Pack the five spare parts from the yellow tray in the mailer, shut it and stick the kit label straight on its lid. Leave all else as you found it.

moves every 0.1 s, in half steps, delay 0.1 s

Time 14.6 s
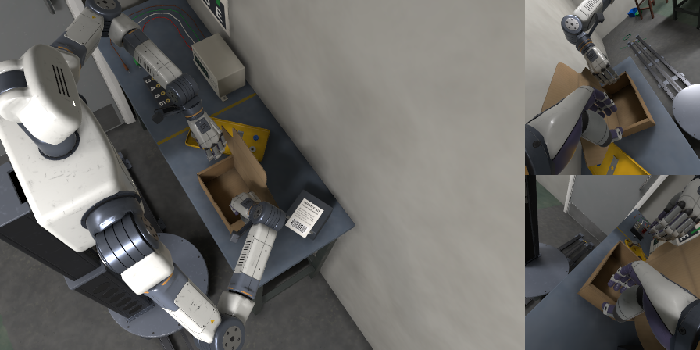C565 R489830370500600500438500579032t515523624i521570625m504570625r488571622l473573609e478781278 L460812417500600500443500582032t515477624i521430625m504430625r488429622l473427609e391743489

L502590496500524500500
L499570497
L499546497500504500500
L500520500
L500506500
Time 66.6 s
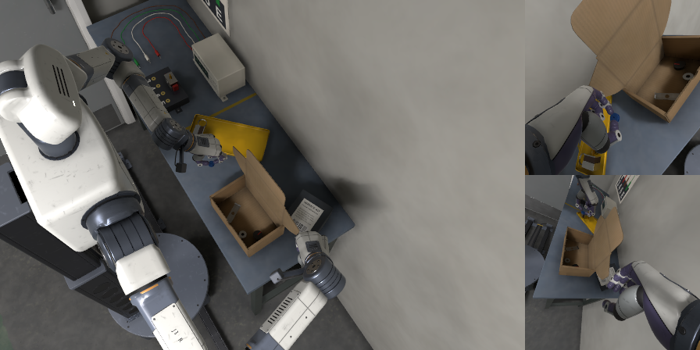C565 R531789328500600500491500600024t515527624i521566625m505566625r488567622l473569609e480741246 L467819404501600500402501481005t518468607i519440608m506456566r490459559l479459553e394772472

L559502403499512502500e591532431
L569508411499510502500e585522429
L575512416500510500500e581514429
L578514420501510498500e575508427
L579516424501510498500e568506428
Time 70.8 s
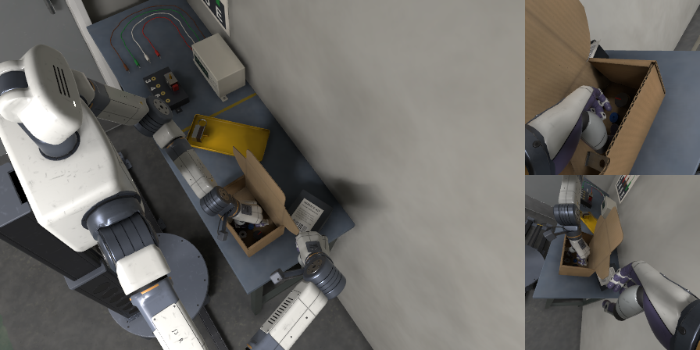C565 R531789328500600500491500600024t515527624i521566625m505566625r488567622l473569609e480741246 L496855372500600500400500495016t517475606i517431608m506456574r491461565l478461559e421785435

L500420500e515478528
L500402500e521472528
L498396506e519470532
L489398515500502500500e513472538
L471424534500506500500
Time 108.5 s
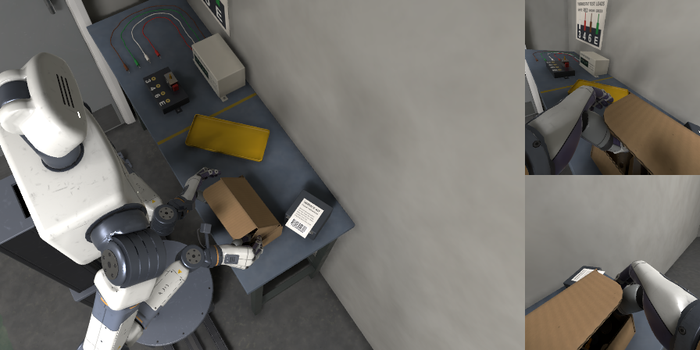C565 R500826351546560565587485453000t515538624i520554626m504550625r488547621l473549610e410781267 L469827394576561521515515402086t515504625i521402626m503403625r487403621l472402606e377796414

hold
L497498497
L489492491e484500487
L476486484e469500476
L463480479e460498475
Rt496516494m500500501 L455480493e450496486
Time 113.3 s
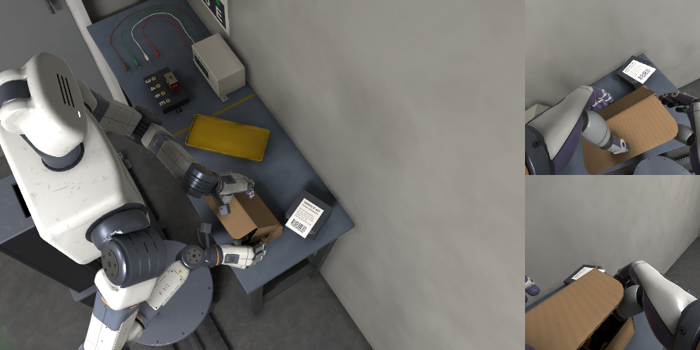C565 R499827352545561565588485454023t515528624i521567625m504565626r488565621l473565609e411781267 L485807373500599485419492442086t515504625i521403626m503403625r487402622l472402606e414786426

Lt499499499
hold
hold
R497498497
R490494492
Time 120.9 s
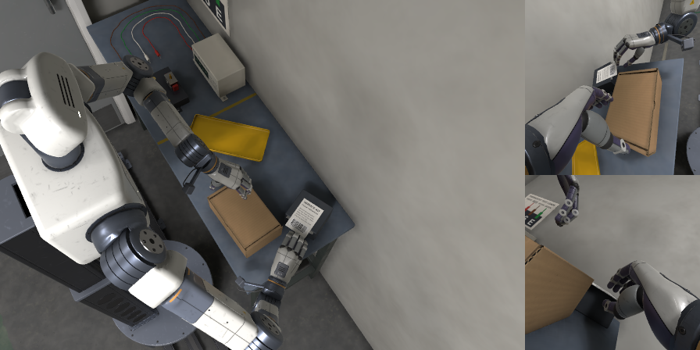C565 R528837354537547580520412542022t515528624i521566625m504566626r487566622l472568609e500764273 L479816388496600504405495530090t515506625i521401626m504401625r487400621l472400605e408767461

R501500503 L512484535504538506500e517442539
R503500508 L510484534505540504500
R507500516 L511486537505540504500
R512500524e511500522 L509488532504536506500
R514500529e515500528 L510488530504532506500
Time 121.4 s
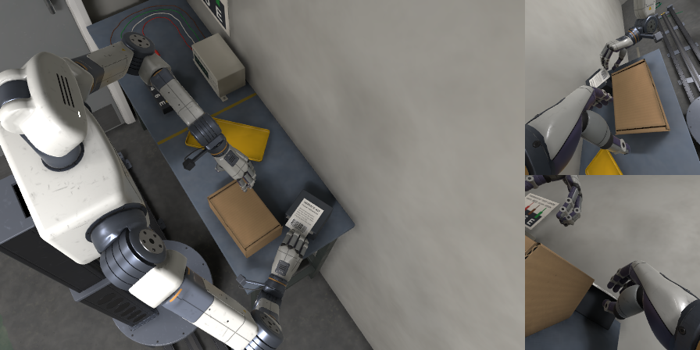C565 R529837358537547580520411542022t515528624i521566625m504566626r487566622l472568609e501764275 L482812398494599511423488562090t515506625i521401626m504401625r487400621l472400605e412753469

R513500527e514500525 L506490522505524504500
R509502521e510500519 L505494515504516502500
hold
R501500503
L500500500
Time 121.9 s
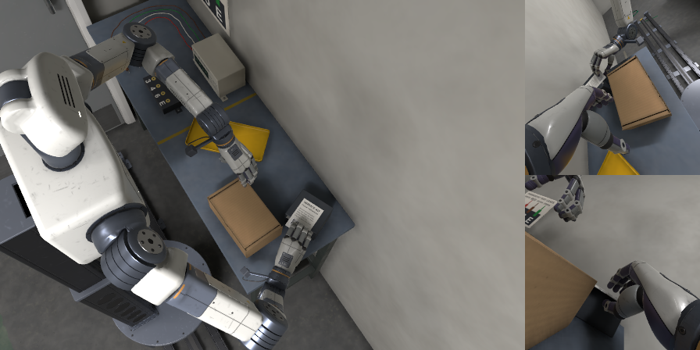C565 R531837362537547580520412542022t515528624i521566625m504566626r487566622l472568609e503764280 L483811401494599514429486569090t515506625i521401626m504401625r487400621l472400605e413749471

hold
hold
Rt500505500i500496500m500494500r500495500l500494500
hold
Rt500505500i500496500m500494499r500495500l500494500
Rt500505500i500496500m500494499r500495500l500494500
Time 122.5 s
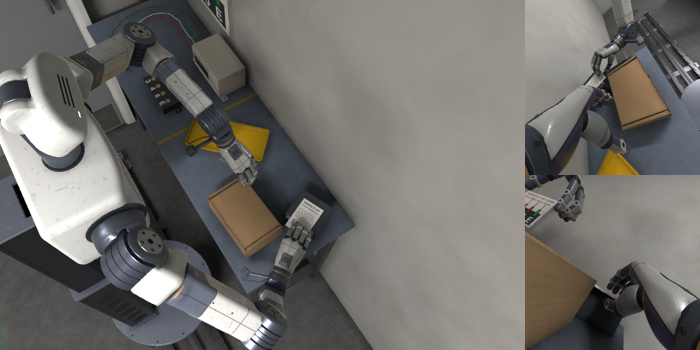C565 R531837362537547580520412542013t515533624i521562625m504560626r487561622l472562610e503764279 L483811401494599514429486569090t515506625i521401626m504401625r487400621l472400605e413749471

Ri500496500m500495500r500495500l500494500
Rt500504500i500496500m500496500r500495500l500494500
Rt500505500i500496500m500495500r500495500l500495500
Ri500496500m500495500r500495500
Rt499505500i500495500m499500500
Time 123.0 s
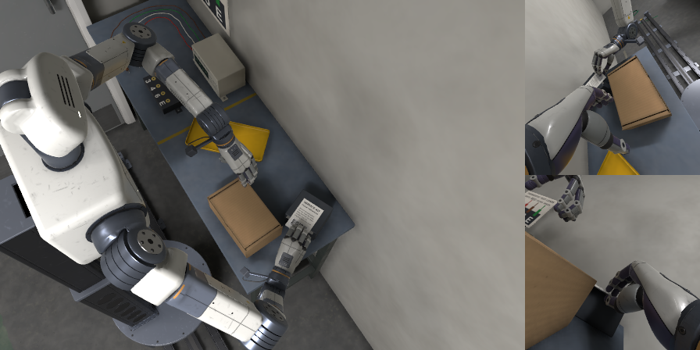C565 R531837361537547580520412542002t515538625i521556625m504554626r487553622l472554610e503764279 L483811401494599514429486569090t515506625i521401626m504401625r487400621l472400605e413749471

Rt500504499i500495500m500500499
Rt500506498i500499499m500497498r500496500l500496500
Rt501514495i499495498m501493498r501497499
Rt502521492i499492496m500492497r501496498
Rt502523491i499490496r501495498
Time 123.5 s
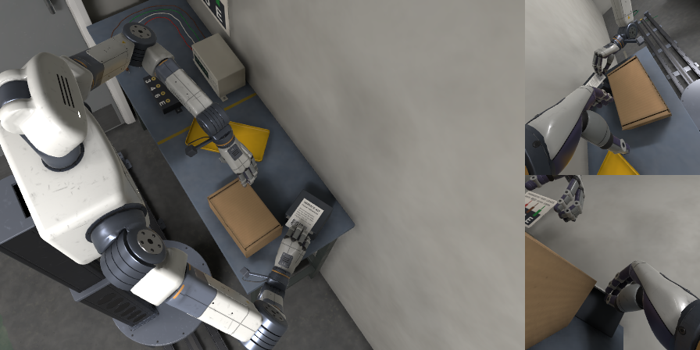C565 R531837361537546580520411542000t515540624i521553625m504553626r487551622l472550610e503764279 L483811401494599514429486569090t515506625i521401626m504401625r487400621l472400605e413749471

Rm500492496r501496498
Rr501495498
hold
hold
R499494497 Lt500489500i500511500m500512500r500512500l500509504
R496484494
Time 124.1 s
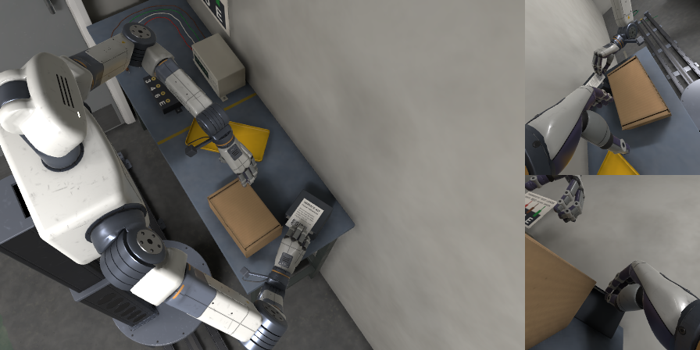C565 R531836362538546580519411542000t515542624i520553625m503553626r487551622l472550610e503764279 L482811401494599514429486569085t515503625i521404626m504403625r487403622l472402606e413749471

R495476491 Lt500490499i500510499m500512500r500512500l501509503
R492468488 Lt500491499i500508499m500505500r500505500l501505501
R491454485t502519492i500489495r500498499 Lt500496500i500504500m500505500r500505500l500506500
R489444485 Li500501500m500501500l500504500
R489434485 Lt500494500i500503500m500503500r500502500
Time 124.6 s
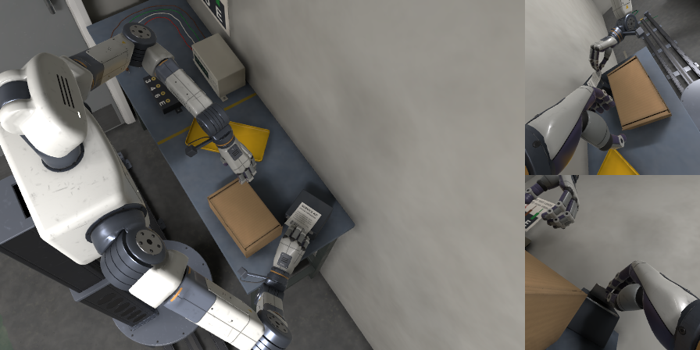C565 R529827358537547580520412542000t515543624i522554625m503552625r488547620l472550610e505756270 L483811401494599514429486569060t515491624i521416625m504416625r487417622l473415609e413749471

R488432487 Lt499500500i500501500m500500501
R481432488500500500500 Lt500494500i500504500m500502500
R470438494500502500500 Lt500501500i500500501m500501500
R449454509500510500500 Li500499500
R429474525500516500500e493510497 Li500499500
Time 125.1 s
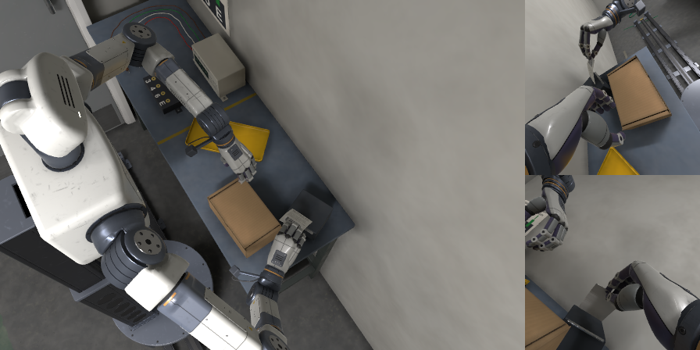C565 R520810357541548578522412542000t515543624i522554625m503552625r488547620l472550610e504745260 L483811401494599514429486569055t515488624i521418626m504418625r487417622l473415609e413749471

R416490537502520501500e491538518
R411498544502520501500e488554530
R408502545500520500500t501517493i498488495e482566538
R410502546501520498500
R411504544501520498500
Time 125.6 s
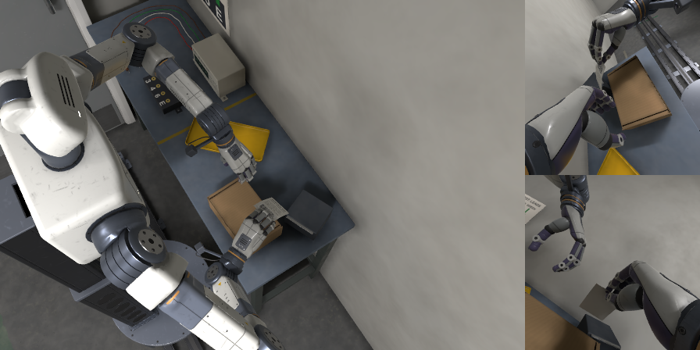C565 R500810367554547570529412537000t515543624i521554625m503552625r488547620l472550610e500759267 L483811401494599514429486569056t515488624i521418626m504418625r487417622l473415609e413749471

R417504540500520500500
R435502532500516500500
R459500520500510500500
R481500510
hold
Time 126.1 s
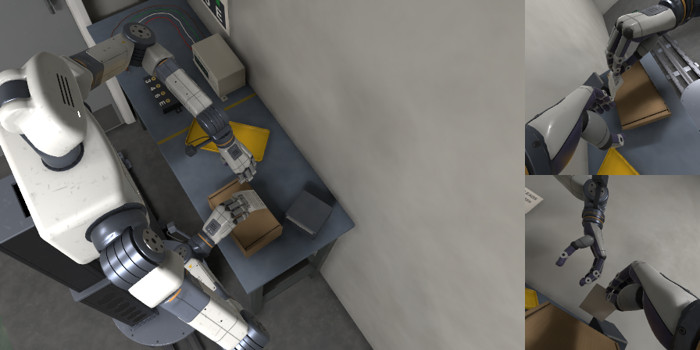C565 R486810374562547563533412533000t515543624i520554625m503552625r488547620l472550610e493772275 L483811401494599514429486569056t515488624i521418626m504418625r487417622l473415609e413749471

hold
hold
hold
Rm502492497r500504500l499504500
hold
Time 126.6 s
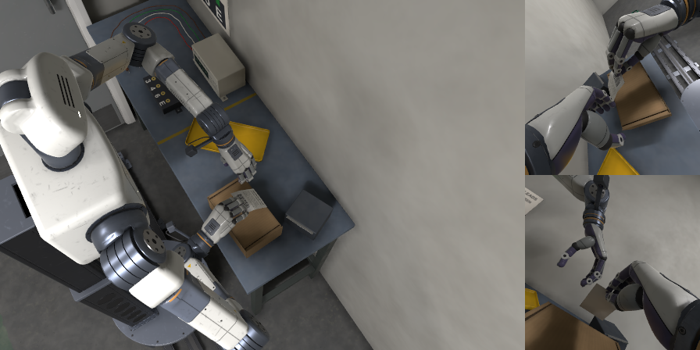C565 R486810374561547563533412534000t515543624i520554625m504552626r488547620l472550610e493772275 L483811401494599514429486569056t515488624i521418626m504418625r487417622l473415609e413749471

Rm501492496r501504500
Rr501504500l500504500
Rr501504500l500504500
Rr500504500l500504500
Rr500504500l500505500
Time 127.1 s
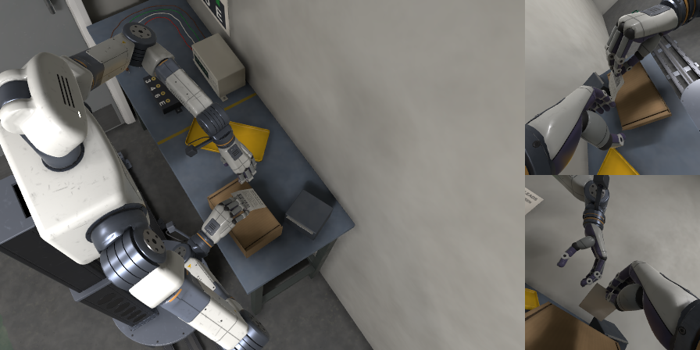C565 R486810374561547564533412534000t515543624i520554625m504552626r489554620l472557610e493772275 L483811401494599514429486569056t515488624i521418626m504418625r487417622l473415609e413749471

hold
hold
R500510500498500499500
R498520499496502498500e498506510
R496528498497502497500
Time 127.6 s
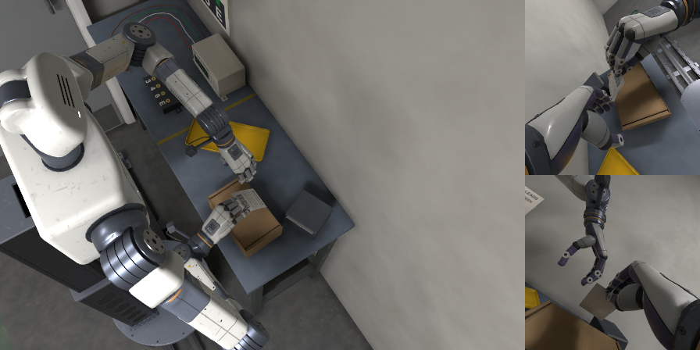C565 R486812373562547563532412535000t515543624i520554625m504552626r489557620l472561610e493773276 L483811401494599514429486569056t515488624i521418626m504418625r487417622l473415609e413749471

R495530496497500497500
R493530495496500498500
R491526494
R490522494
R490522494
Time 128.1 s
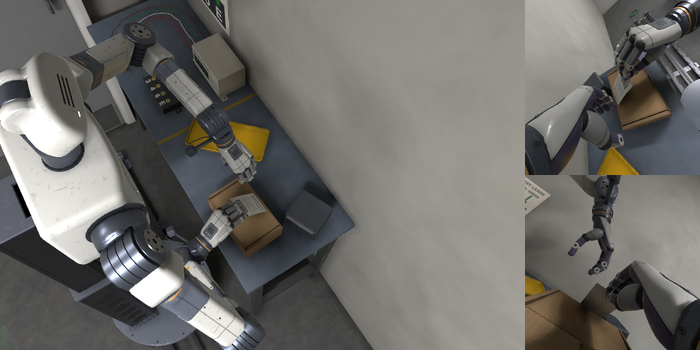C565 R484819372563548561531412536000t515543624i520554625m504552626r489557620l472561610e490775277 L483811401494599514429486569056t515488624i521418626m504418625r487417622l473415609e413749471

R490520494
R491516494
R497510497
hold
R500500500
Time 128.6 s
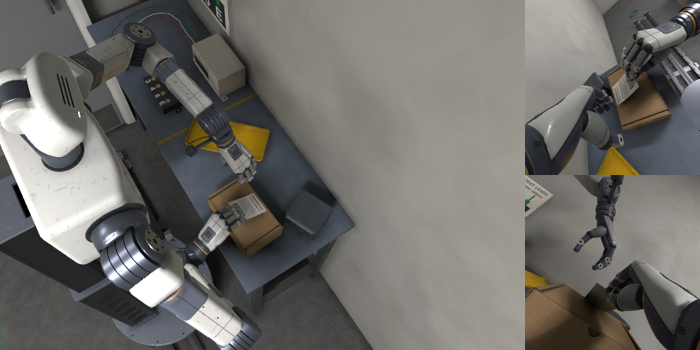C565 R483822371563547562531412536000t515543624i520554625m504552626r489557620l472561610e488777278 L483811401494599514429486569056t515488624i521418626m504418625r487417622l473415609e413749471

hold
hold
R499506497 L506506491
R497512497 L516516481
R495516496 L532532463
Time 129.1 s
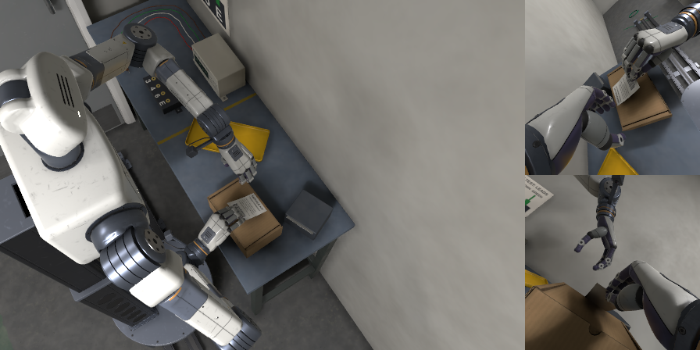C565 R482823371563548561531412536000t515543624i520554625m504552626r489557620l472561610e488777278 L484813399494599514429486569056t515488624i521418626m504418625r487417622l473415609e415750469

R495518496 L544544451
R495518496 L541552452
R496516498 L530556464
L516554481
L506548491
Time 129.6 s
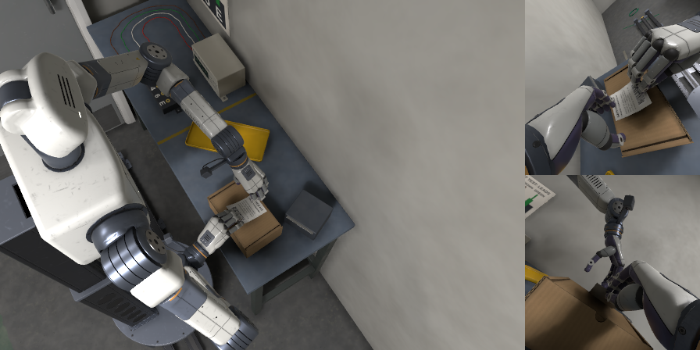C565 R481827370563548562531412536000t515543624i520554625m504552626r489557620l472561610e486779279 L493826389493599514429486569056t515489624i521418626m504418625r487417622l473415609e424758459

R500500500 L501536498
L500530500
L500524500e502504496
L499524502
Li500497500m500499500
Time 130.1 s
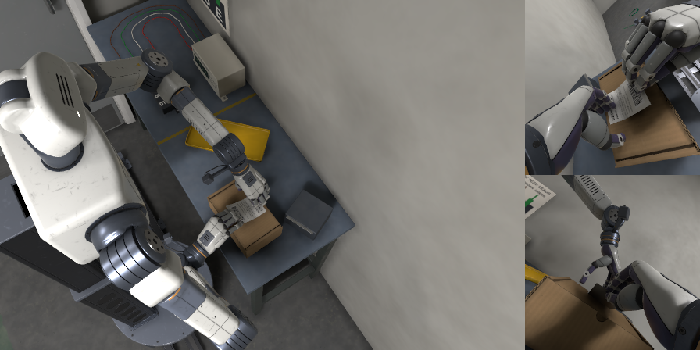C565 R481827370563548561531412536000t515543624i520554625m504552626r489557620l472561610e486779279 L493831389495599512429488570053t515489624i521421625m504420625r487417622l473415609e424760457

L496522505i500495500
Li500494501m500497501
Li500493501
Li500492502m500496501
Rt501509497i500494498m500496498r500503500l500503500 Li500491501m500495501
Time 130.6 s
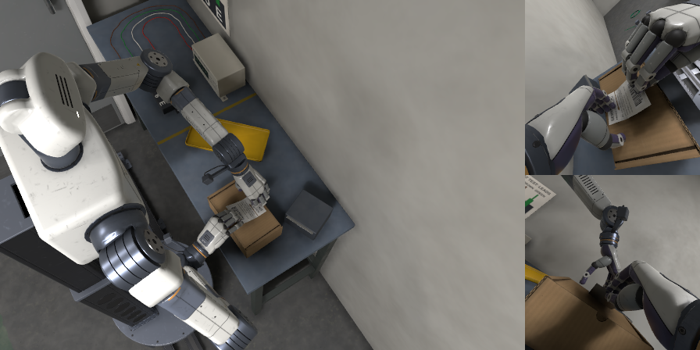C565 R481827370563547561531412536000t515543624i520554625m504552626r489557620l472561610e486779279 L493831388496599512429489570053t515489624i521422624m504420625r487417622l473415609e423760457

Rt501500500i500499500m500499500r500500501l499500500 Li500490501
Rt500498500i500502500m500502500r500502500l500502500
Rt500496500i500504500m500504500r500503500l500503500 Li500489501m500496501
Rt500490499i500510499m500511500r500509500l500508500 Li500489501
Rt500486499i500510500m500511499r499510501l501507500 Li500488501m501495501
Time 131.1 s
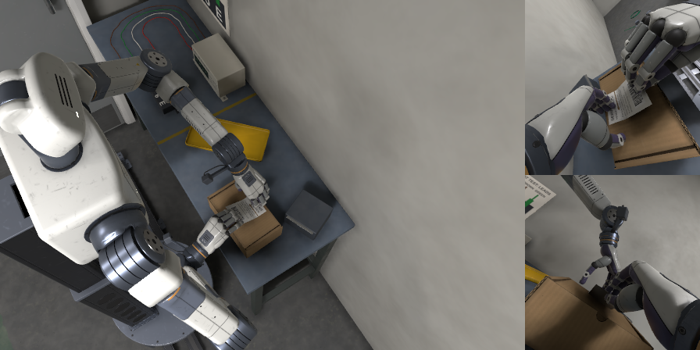C565 R481827370563547561531412536006t515537624i520558625m504557626r489562620l472566610e486779279 L493831389496599511429489570054t515489624i521421625m504418625r487417622l473415609e423760457

Rt500487499m500509499r499505501l501502500 Li501487501
Rt499491500r499499501
Li500486500
Rt499498500r500499500 Li500486500
Rt499500499 Li500485500m499498501
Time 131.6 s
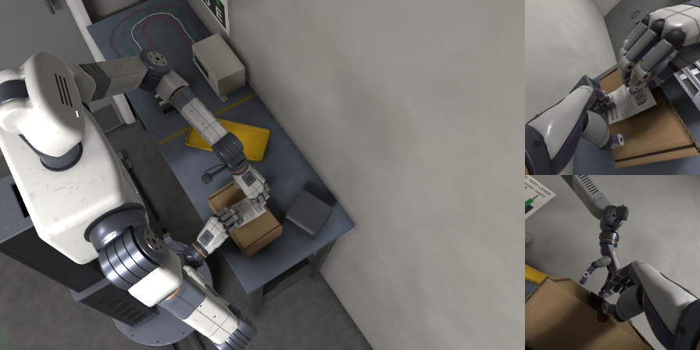C565 R481827370563547562531412536028t516523624i520565625m504566625r488566622l473568610e486779279 L493831389496599511429489570055t515489624i521420625m505416625r487417622l473415609e423760457

Rt499502499
Rt499502500 Li500484500
Rt499503500 L498522504
Li501483500
R500502496t499503500 Lm499499501
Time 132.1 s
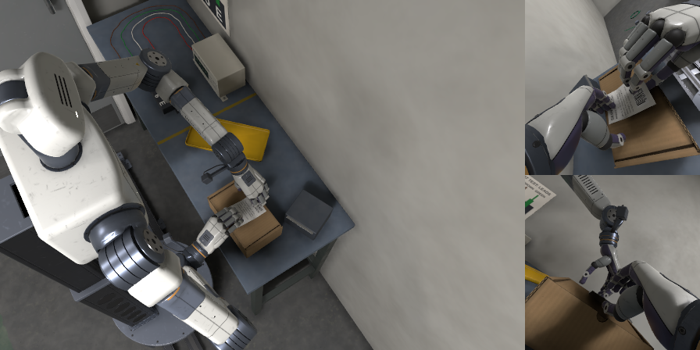C565 R481827370563547561531412536024t515526624i520565625m504566625r488566622l473568610e486779279 L493831389496599511429489570056t515489624i521420626m504416625r487417622l473415609e423760457

R498502495e503498503 Li501482499
R494502493t499503500
R491500490t499502500 Lm500500501
R489500489 Li501482499
R486500488 Li501482499
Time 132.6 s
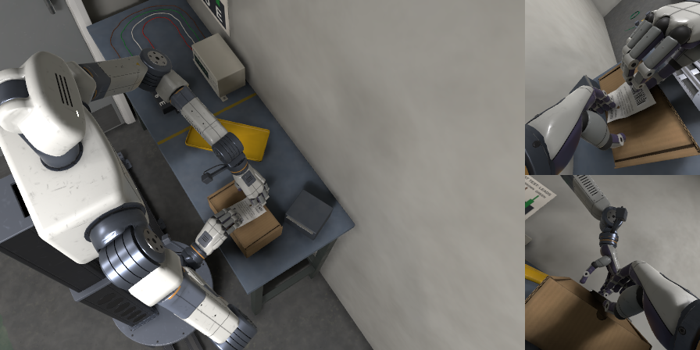C565 R479827369563547561531412536022t513528624i520565625m504566625r488566622l473568610e486779279 L493831389496599511429489570057t515489624i521417626m504417626r487417622l473415609e423760457

R483500484t501501500 Lm499500501
R486500488t501500500 Lm499501500
R487502488 Li501485498
R490502492
R498502495 Lm500501500
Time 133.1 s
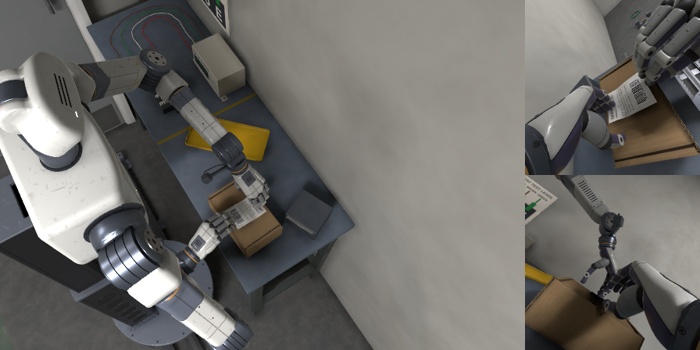C565 R475827365563548561531412536022t514529624i520565625m504566625r488566622l473568610e484780277 L493831389496599511429489570057t515489624i521416625m503417625r487417622l473415609e423760457

Li500487499
hold
Li500488500
Lm500501501
Li500489500
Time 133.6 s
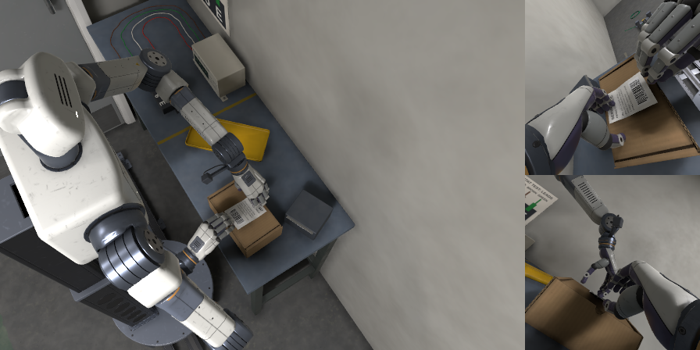C565 R474827365563547561531412536022t514529624i520565625m504566625r488566622l473568610e484780277 L493831389496599511429489570057t515489624i521415625m503417625r487417622l473415609e423760457

R506502500 Lm501501500
R508504501 Li500490500
Lm501501500
hold
Li500491500
Lm500499500
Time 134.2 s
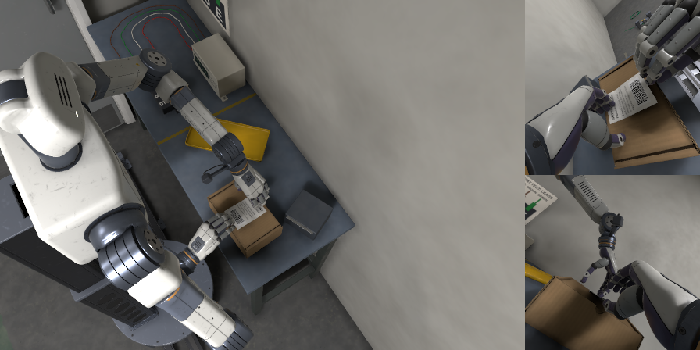C565 R475828365563547561531412536022t514529624i520565625m504566625r488566622l473568610e484779277 L493831389496599511429490570057t515489624i521416625m504418625r487417622l473415609e423760457

R502500501
R503492499 L498510506506496507500i500492501
R502480496 L498498504506492507500
R509464482 L491488494505492504500i500494500
R518452466 L486480481
R534450447e534448449 L478488474i500506500
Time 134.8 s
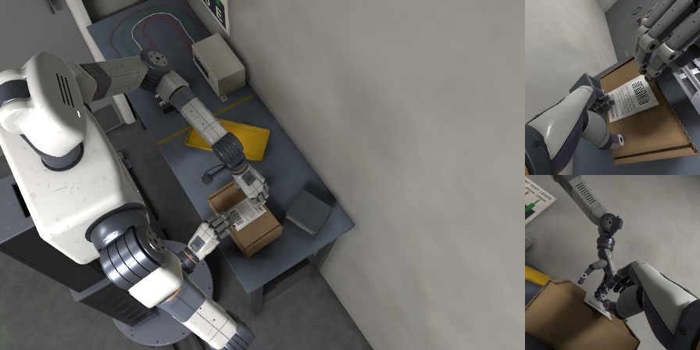C565 R476822363563548561531412536022t514529624i520565625m504566625r488566622l473568610e487775272 L492830388494599512427487567061t515489624i521409626m504417625r487417622l473415609e423761457

R546452434e536434443 L476502473i500508500
R555456427e532426437 L483518482i500507500
R557458428 L494524493
R552462435 L500522500i500502500
R545466443 L499516502
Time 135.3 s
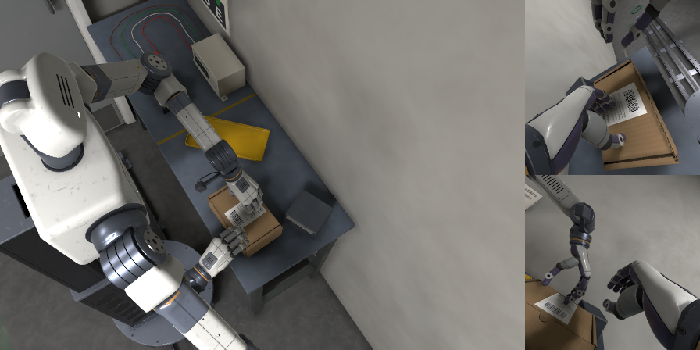C565 R489810346563548561531412536022t514529624i520565625m504566625r488566622l473568610e494757256 L488831383494599513427487567056t515489624i521418626m504417625r487417622l473415609e422763456

R533476457 Li500499500
R524484473
R513494490 Li500498500
R505498498 Li500497500m499500500
hold
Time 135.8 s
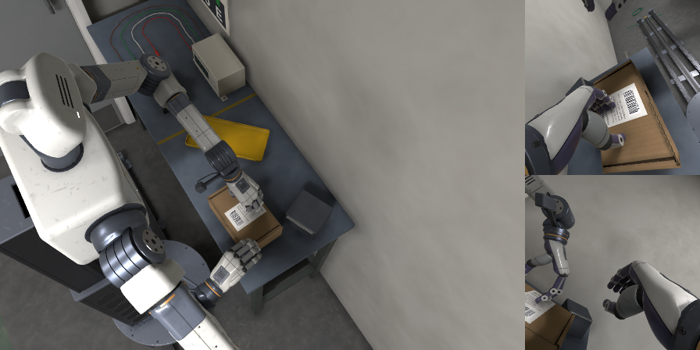C565 R495805338563548562531412536022t514529624i520565625m504566625r488566622l473568610e494749251 L488831383495599512427488567055t515489624i521419625m504418625r487417622l473415609e422763456

hold
L498502506i501497501
L496490505i501496501
L491480496
L482476486i500501500
